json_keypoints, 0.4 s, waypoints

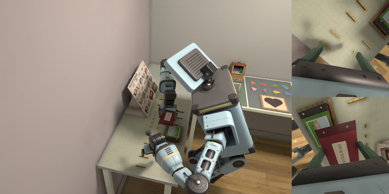R 331 -87 94, 1 0 -100, 99 -17 1, 104. L 407 259 113, 14 -32 -94, -92 -38 -1, 106. Base. Camera 333 1130 1222, 10 -78 -61, -99 -13 0
{"right": {"points": [329.9, -87.4, 214.3, 269.6, -76.4, 93.8, 392.1, -97.5, 94.7]}, "left": {"points": [389.6, 297.9, 225.5, 348.4, 235.1, 112.6, 465.3, 283.4, 113.8]}, "base": [0.0, 0.0, 0.000]}

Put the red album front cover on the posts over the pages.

{"right": {"points": [284.9, -34.4, 191.9, 224.7, -24.7, 71.7, 345.9, -43.1, 72.0]}, "left": {"points": [389.6, 298.0, 225.3, 348.3, 235.1, 112.5, 465.2, 283.4, 113.7]}}
